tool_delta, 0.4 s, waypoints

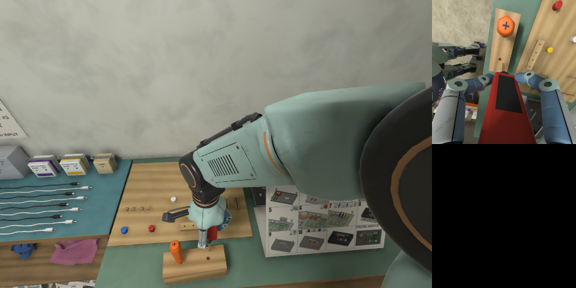R -21 545 274, 1 100 0, 19 0 98, 41, tips 0 -27 145, 26 15 146, -25 14 145. Base. Camera 762, 0 66 76, 100 0 0

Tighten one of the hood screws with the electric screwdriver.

R490555483501500525485t500534480i456475466m542477467 B500500500
